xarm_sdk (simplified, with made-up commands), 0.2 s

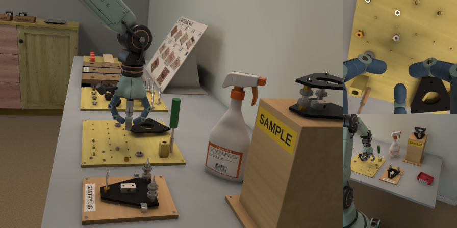R 486 43 69, -1 -1 -100, 33 94 -1, 32, tips 0 -29 134, 19 11 132, -19 11 132. Base. Camera 204 -803 440, 41 84 -34, 91 -40 10
arm.set_servo_cartesian([485.6, 43.4, 69.0, -179.5, -0.2, 160.8])
arm.set_gripper_position(194)
arm.move_thumb(0.0, -28.8, 134.5)
arm.move_index(19.0, 10.8, 131.7)
arm.move_middle(-18.9, 11.2, 131.7)
base.move(0.0, 0.0, 0.0)

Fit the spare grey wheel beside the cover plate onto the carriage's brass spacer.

arm.set_servo_cartesian([490.6, 96.7, 58.0, -180.0, -0.1, 158.3])
arm.set_gripper_position(185)
arm.move_thumb(0.0, -23.1, 132.4)
arm.move_index(20.0, 11.9, 132.6)
arm.move_middle(-20.9, 12.2, 132.7)
base.move(0.1, 0.2, 0.0)
